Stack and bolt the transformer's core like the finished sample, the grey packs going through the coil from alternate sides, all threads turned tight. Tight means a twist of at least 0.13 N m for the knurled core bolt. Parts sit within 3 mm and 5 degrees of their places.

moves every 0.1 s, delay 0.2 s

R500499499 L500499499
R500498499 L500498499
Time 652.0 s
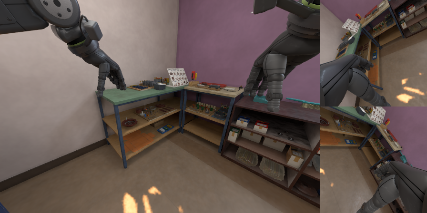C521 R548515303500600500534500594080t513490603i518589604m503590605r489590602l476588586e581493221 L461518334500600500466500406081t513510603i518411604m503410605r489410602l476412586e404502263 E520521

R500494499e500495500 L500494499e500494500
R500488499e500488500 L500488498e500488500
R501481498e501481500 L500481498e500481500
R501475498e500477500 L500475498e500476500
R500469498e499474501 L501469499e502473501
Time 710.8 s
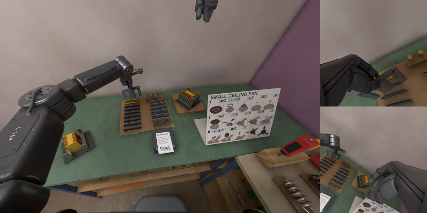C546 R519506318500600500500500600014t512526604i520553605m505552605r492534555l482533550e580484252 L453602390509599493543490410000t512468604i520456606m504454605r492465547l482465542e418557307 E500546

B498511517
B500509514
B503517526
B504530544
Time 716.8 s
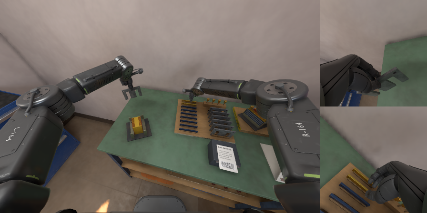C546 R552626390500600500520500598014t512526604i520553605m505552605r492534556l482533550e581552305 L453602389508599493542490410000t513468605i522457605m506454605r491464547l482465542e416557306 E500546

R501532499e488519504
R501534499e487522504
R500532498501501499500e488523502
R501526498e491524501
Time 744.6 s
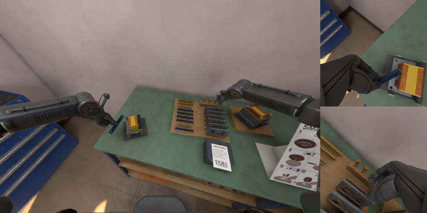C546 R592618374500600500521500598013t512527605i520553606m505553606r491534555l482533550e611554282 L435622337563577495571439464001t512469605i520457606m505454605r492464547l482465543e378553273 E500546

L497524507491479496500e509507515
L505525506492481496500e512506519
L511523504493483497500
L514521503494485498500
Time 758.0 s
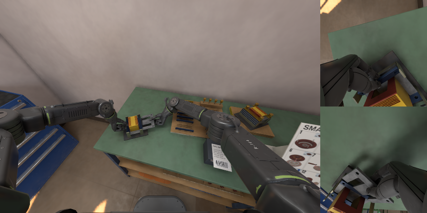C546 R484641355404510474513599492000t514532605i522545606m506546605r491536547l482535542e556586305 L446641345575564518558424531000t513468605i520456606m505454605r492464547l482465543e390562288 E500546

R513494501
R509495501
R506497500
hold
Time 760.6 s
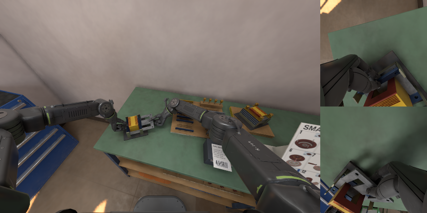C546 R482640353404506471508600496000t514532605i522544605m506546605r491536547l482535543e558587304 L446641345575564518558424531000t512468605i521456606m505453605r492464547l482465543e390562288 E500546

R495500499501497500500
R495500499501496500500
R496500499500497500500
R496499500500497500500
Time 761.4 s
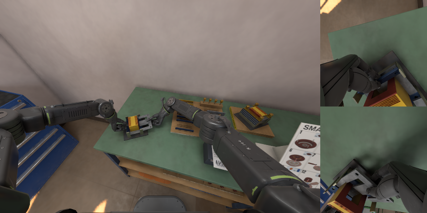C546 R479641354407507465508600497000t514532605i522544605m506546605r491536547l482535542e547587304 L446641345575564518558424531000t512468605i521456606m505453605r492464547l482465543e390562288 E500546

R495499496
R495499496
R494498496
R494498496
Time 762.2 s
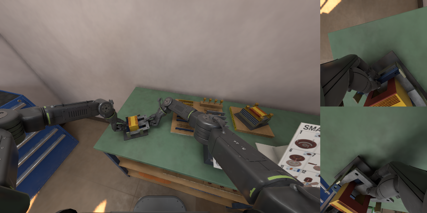C546 R474642353407507464508600497000t514532605i522544605m506546605r491536547l482535542e543587304 L446641345575564518558424531000t512468605i521456606m505453605r492464547l482465543e390562288 E500546

R496499496
hold
hold
hold
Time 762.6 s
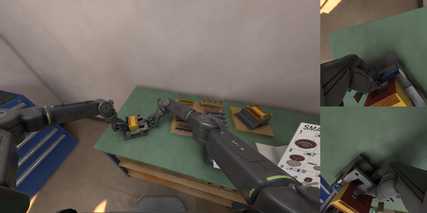C546 R472642352407507464509600497000t514532605i522544605m506546605r491536547l482535543e541587304 L446641345575564518558424531000t513468605i521456606m505453605r492464547l482465543e390562288 E500546

R501498498
hold
R501498498501500499500t502512496i497493497m499495498 Lt503489496i499504499m499504498
R501498498502501496500t500502500i499499500m500499500 L500498499t500498500i500501500m500501500
R501498497503502494500t500499500i500501500m500501500 L500497498t500501500i500499500m500499500
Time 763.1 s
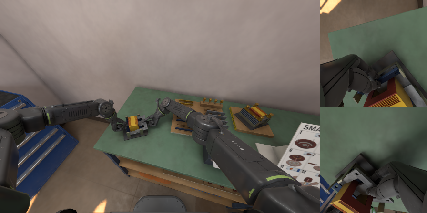C546 R471642352407507464509600497000t514532605i522544605m506546605r491536547l482535542e541587304 L446641345575564518558424531000t513468605i521456606m505453605r492464547l482465543e390562288 E500546

R501498498504502492500t500499500i501501500m500501500 L500496498t500501500i500498501m500498500
R501499497505503491500t500498499i501502499m500502499e514491506 L499495498t501501499i500498500m500498499
R501499498505503491500t500498500i500503500m500502500 L499495498501500501500t501502500i500497501m500497500
R500499497505503491500t500495499i500507499m500506499r500499502l500500501 L498496499502501501500t500506499i499491499m500494500r500501502l500501502
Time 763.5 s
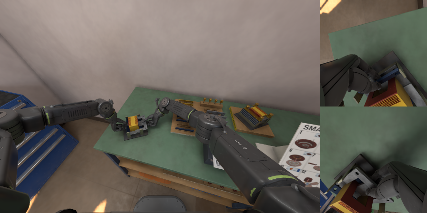C546 R471642352407513465514599500004t513530605i521546606m506547606r491536547l482535542e545586304 L446641345575564518558424531004t512470605i521455606m505452606r492464547l482465543e389561288 E500546

R501499498505503491500t500496500i499505499r500499503l500499503 L498498498504502501500m500496500r500501503l500501503
R500498498505503491500i499504499r500498506l501498505 L498499499505504501500t500502500i499492500m500498500r500502506l501502505
R501499498505503491500i498501500 L497499498506504502500i500499499r500500504l500500503
R501499498505502491500i499499501m500499500r500500503 L497499498507505501500t500499500m500501500r500500502l500500503
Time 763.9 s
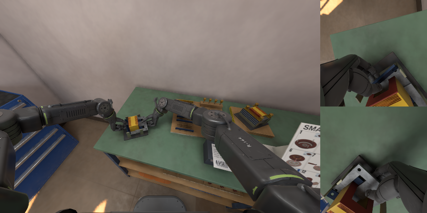C546 R471643352408525470525597504014t513527604i522553605m506553605r491535549l481534544e549582306 L445640345574564518559424529015t513475604i520448606m505447605r492465548l481466544e389561287 E500546

R501499499505502491500t499500500r500500502l500500501 L497500498507504500500r500500502
R502499499504502492500l500500501 L497500498507504498500i500501500
R504499499503502494500r500500502l500500501 L497501498505502495500
R506499500l500500501 L496501498504501492500r500500502l500500501
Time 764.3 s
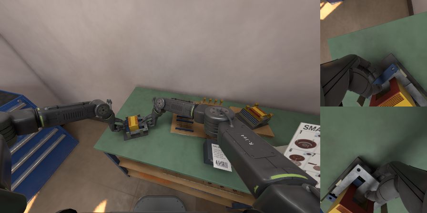C546 R471643352411537474535593509015t513525605i520553606m506553605r491534553l482533548e550579308 L444640345575564519561423520015t513474605i520447605m505447605r492466552l482466548e387561285 E500546

R507499500r500500501l500500501 L497502498503500491500l501501501
R508499501 L497501498503500490500
R508499501l501500501 L498501498503500490500
R508499500 L497501498503500491500
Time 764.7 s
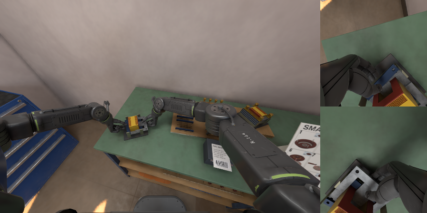C546 R472643352412542477541591511015t512526605i520553606m506553605r491534555l482533549e551577308 L442640345579557521555418515014t513474604i520447605m505447605r492466555l482467549e384562281 E500546

R508500500
R508499500
R508499501 L501499499
R507498501
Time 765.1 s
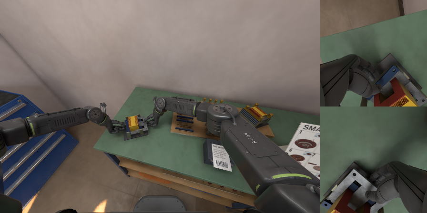C546 R475643353412542477541591511015t512526605i520553606m506553605r491534555l482533550e553577308 L442640344585548523546412512014t513474604i520447605m505447605r492466555l482467550e382564278 E500546

R506497500
R505496500
R504494499
R503493499e501494502
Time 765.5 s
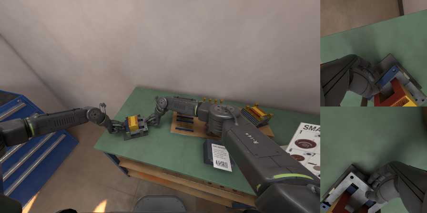C546 R477643354412542477540591511015t512526605i520553606m506553605r491534555l482533550e555577308 L442640344585547523546412512014t513474604i520447605m505447605r492466555l482467550e382564278 E500546

R502492499
R501493499
R498495498
R496497497
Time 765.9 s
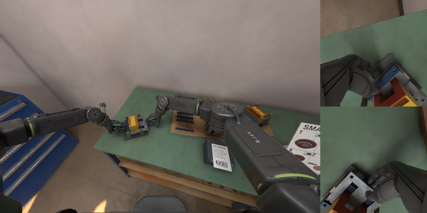C546 R478641354412542477541591511015t512526605i520553606m506553605r491534555l482533550e556575309 L442640344585547523546412512014t513474604i520447605m505447605r492466555l482467550e382564278 E500546

R494499496
R494499497
R494499497
R494499497
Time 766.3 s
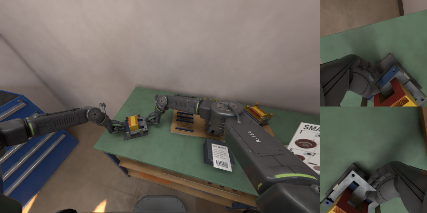C546 R476640354412542477541591511015t512526605i520553606m506553605r491534555l482533550e555574309 L442640344585547523546412512014t513474604i520447605m505447605r492466555l482467550e382564278 E500546

R494499496
R494499496 L502499499
R494499496m500499501 L504499500
R493499497 L506499500
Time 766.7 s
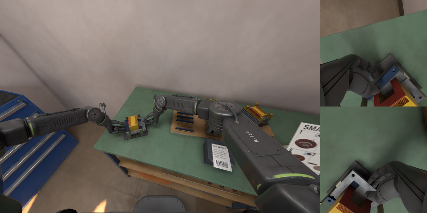C546 R474640353412542477541591511015t512526605i520553606m506553605r491534555l482533550e554574309 L442640344585547523546412512014t513474604i520447605m505447605r492466555l482467550e382564278 E500546

R493499497m499499500 L507499501
R494499497 L506499500
R496499497 L505499500
R497499497 L505499500
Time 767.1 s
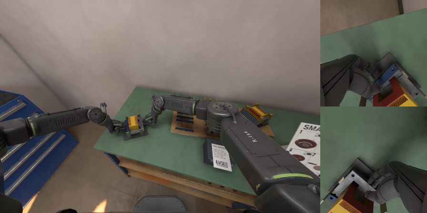C546 R471640352412542477541591511014t512526605i520553606m505553606r491534555l482533550e552574309 L443640345585547523546412512014t513474604i520447605m505447605r492466555l482467550e383564279 E500546

R498499498 L505499500
R498499498m501500500
hold
hold
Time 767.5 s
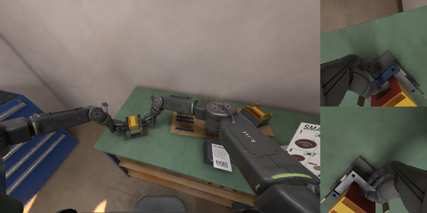C546 R470640352412542477541591511014t512526605i520553606m505552605r491534555l482533550e551574309 L444640345585547523546412512014t513474604i520447605m505447605r492466555l482467550e383564280 E500546

hold
hold
R507498500 L495497497
R515494502 L488494495
R524486505501500497500 L480487493499500502500
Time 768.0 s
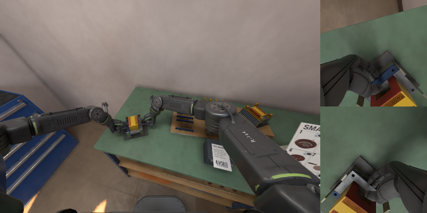C546 R470640352412542477541591511014t512526605i520553606m505553605r491534555l482533550e550574309 L444640345585548523546412512015t513474604i520447605m505447605r492466555l482467550e383564280 E500546

R529477507502499493500 L477479493499500505500e491486489
R532470509505497488500 L480468494499502510500
R535469511508494485500e513464504 L486461498500505514500
R536476513510490485500e509468503 L499462503502511515500
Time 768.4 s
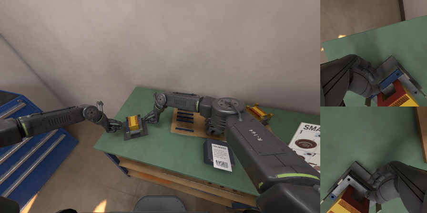C546 R477635354414546477545589512014t512526605i520553606m506553605r491534555l482533550e556571310 L438636344583550522549414513014t513474604i520447605m505447605r492466555l482467550e381562276 E500546

R536485515512487486500 L512468510504515514500
R536492516512484487500 L521474514506518512500
R536495517513484488500 L525478516507519511500
R537496516513483488500 L526480516507519510500
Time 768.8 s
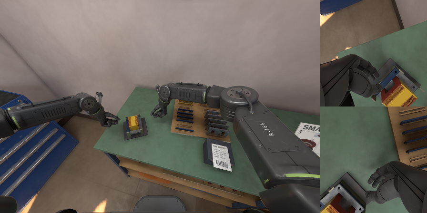C546 R489629359426563475556578528014t512526605i520553606m506553605r491534555l482533550e560561311 L437625345577563514563422503014t513474604i520447605m505447605r492466555l482467550e380556277 E500546

R536496515513483488500 L527482515507519510500
R536496515513483488500 L527484515508519510500
R536496515513483488500 L528486516508519510500
R536497515513484488500 L528489517508519510500
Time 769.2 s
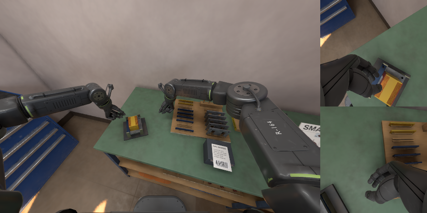C546 R502628364442576472559564550014t512526605i520553606m506553605r491534555l482533550e563557311 L445619350570571503570431482014t513474604i520447605m505447605r492466555l482467550e386553284 E500546

R536497515513484488500e510490498 L529490517507518510500e527491525
R536496515513484488500e511491498 L528492516507518510500e527490523
R535496515513483488500e511490497 L527494515507516509500
R535496515513483488500e511491497 L523496513506514508500
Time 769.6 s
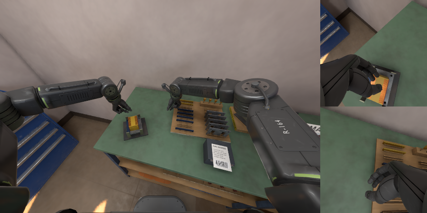C546 R514627370459587474555546570014t512526605i520553606m506553605r491534555l482533550e567554310 L454615356561579495571442461014t513474604i520447605m505447605r492466555l482467550e393550292 E500546

R535497515513483488500 L520497511505512506500
R535497514513483488500 L515498508504509505500
R536497514512484488500 L510499505503506503500
R534497513512484489500 L506499502502504502500
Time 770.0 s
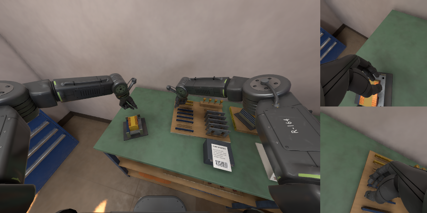C546 R525627375474594480546530584014t512526605i520553606m506553605r491534555l482533550e572550309 L461614360553584491569451447014t513474604i520447605m505447605r492466555l482467550e401548298 E500546

R533497513512485489500
R528498511511487490500
R524498509509489492500e513505495
R518498506507492494500e511507496
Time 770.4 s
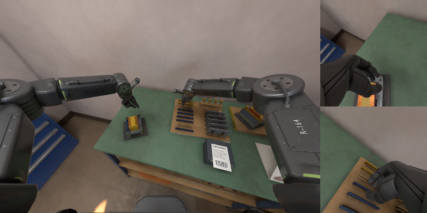C546 R537626380490599491532512594014t512526605i520553606m506553605r491534555l482533550e577549307 L463614361550586490567454441014t513474604i520447605m505447605r492466555l482467550e404547300 E500546

R513499504505494496500
hold
hold
hold
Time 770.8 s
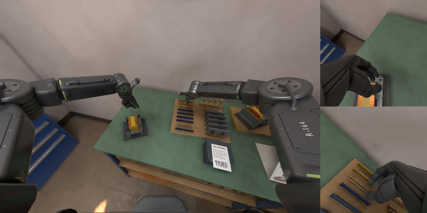C546 R544626383499600499522501598014t512526605i520553606m506553605r491534555l482533550e582550305 L463615362550586490567454441014t513474604i520447605m505447605r492466555l482467550e404548300 E500546

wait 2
R501506499
R501514499501500499500
R500525498
R500531498502500499500
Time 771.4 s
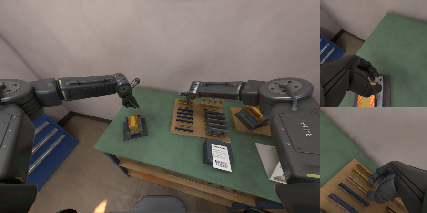C546 R545627384499600500520500598014t512526605i520553606m506553605r491534555l482533550e582550305 L463615362550586490567454441014t513474604i520447605m505447605r492466555l482467550e404548300 E500546

R500534498502500499500
R500532499
R500526499
R500520498501500500500
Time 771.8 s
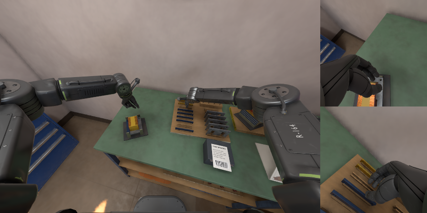C546 R545635384500600501520499598014t512526605i520553606m506553605r491534555l482533550e580556306 L463615362550586490567454441014t513474604i520447605m505447605r492466555l482467550e404548300 E500546

R500516498e492509502
R501512498e493507502
R500508499
hold
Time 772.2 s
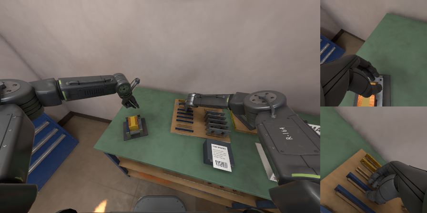C546 R545644384501600502520498598014t512526605i520553606m506553605r491534555l482533550e578562306 L463614361550586490567454441014t513474604i520447605m505447605r492466555l482467550e404548300 E500546

hold
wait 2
Rt500506500i500494500m500495500
hold
Rt500506500i499493500m500494500
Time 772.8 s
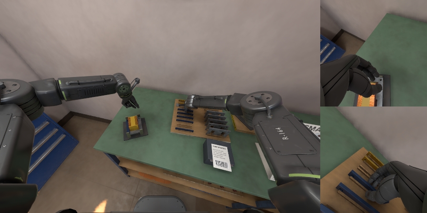C546 R545646384501600503520497598014t512526605i520553606m506553605r491534555l482533550e577563306 L463614362550586490567454441014t513474604i520447605m505447605r492466555l482467550e404547300 E500546

Rt500506500i499493500m500494500
Rt500502500m500494500
Rt501505498i499496498m499498498
Rt501511496i499495497m499496497r500500498l500501499
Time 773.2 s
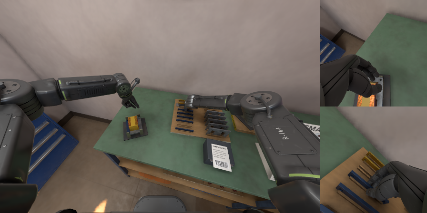C546 R545646384501600503520497598003t512531605i520546606m506547606r491534555l482533550e577563306 L463614362550586490567454441014t513474604i520447605m505447605r492466555l482467550e404547300 E500546

Rt502517493i498493497m499495496l500500498
R500496498i498492497m500494497r500500497
R500490498i498491497m500493497l501500498
R500481498r500500498l501501498
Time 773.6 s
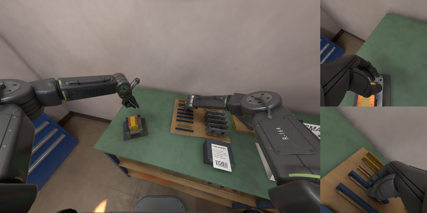C546 R545646384501600503520497598001t512532605i520546606m505546605r491534554l482533549e577563306 L463614361550586490567454441014t513474604i520447605m505447605r492466555l482467550e404547300 E500546

R500473498r500500498
R499467490498502501500m499492496r500500498l500500498
R498466477495505504500
R495468462491508507500r500500498l500500498e521474490 Le501501501
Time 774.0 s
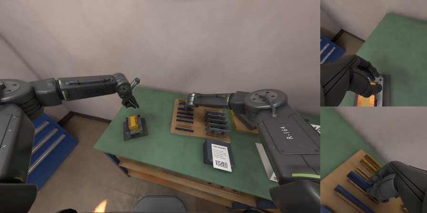C546 R545642384501600503520497598001t512533604i521545606m506546606r492534551l483534547e579560306 L463614361550586490567454441014t513474604i520447605m505447605r492466555l482467550e404547300 E500546

R494471449487511509500e525475487
R492473442485512510500e524476486
R490473439483513510500r500501498l500501499e523480485
R487471441483513510500e519481486
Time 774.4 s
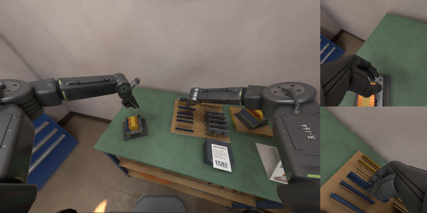C546 R544632376496600497526504596001t512532604i521545606m506546606r492534550l482533545e586551303 L463614361550586490567454441014t513474604i520447605m505447605r492466555l482467550e404548300 E500546

R484470445483512509500e515484488
R482471453485511508500e507486493
R481475464487510507500e501487497
R481480476489509505500e496491501
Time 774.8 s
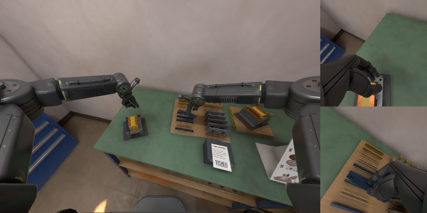C546 R539622354481596479540527588001t512532604i521545606m506546606r492535548l482534543e594544298 L463614362550586490567454441014t513474604i520447605m505447605r492466555l482467550e404548300 E500546

R484486486492507504500
R488491492495505502500
hold
hold
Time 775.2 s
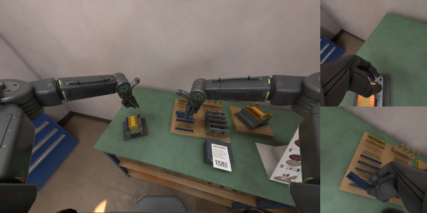C546 R533614344472591470546540579001t512532604i521545606m506546606r492535548l482534543e594540297 L463614362550586490567454441014t513474604i520447605m505447605r492466555l482467550e404548300 E500546

hold
hold
R500499499 B499496496
B496484486
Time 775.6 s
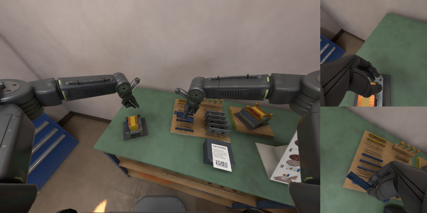C546 R531613343470590469548542577001t512532604i521545606m506546606r492535548l482534543e593540297 L463614362550586490567454441014t513474604i520447605m505447605r492466555l482467550e404548300 E500546

B493469474
R507499498500500501500 B490457464
B489455462
B491461467
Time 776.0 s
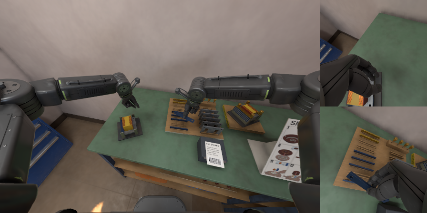C546 R533613343471590468548542577001t512532604i521545606m506546606r492535548l482534543e594540298 L465614361551586490566454441014t513474604i520447605m505447605r492466555l482467550e404547299 E500546

B494476479
Rt503515494m498491495r500501499l500501499 B497488489
B498486488
B498472477
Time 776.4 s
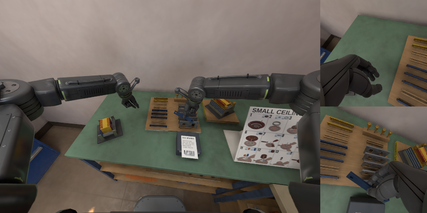C546 R529613343469590468547543577000t512533604i521545606m506546606r492535548l482534543e588540298 L461613362549587490567455441014t513474604i520447605m505447605r492466555l482467550e399548300 E500546

B496459465
B495454461
R512500497 B495458465
B497471477
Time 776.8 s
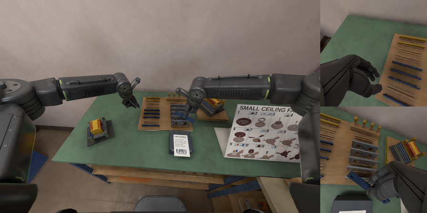C546 R533613343471590468548543577001t513532604i521545606m505546605r492536547l481535542e593540298 L465614361551586490566454441014t513474604i520447605m505447605r492466555l482467550e404547298 E500546

hold
hold
hold
hold
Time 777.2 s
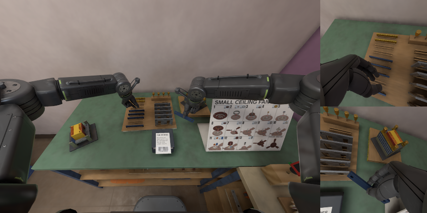C546 R531613344470590469548543577001t513532604i521545606m505546605r492536547l481535542e594541298 L463614362550586490567454441014t513474604i520447605m505447605r492466555l482467550e404548301 E500546

Rm500493496
hold
hold
hold
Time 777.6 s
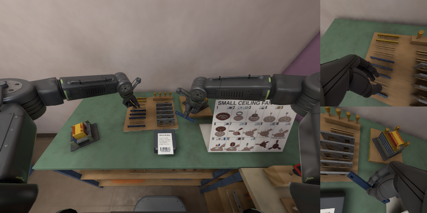C546 R533613344470590468548543577001t513532604i521545606m505546605r492536547l481535542e595541297 L465614362550586490567454441014t513474604i520447605m505447605r492466555l482467550e406548301 E500546

hold
hold
hold
L505500501501502501500
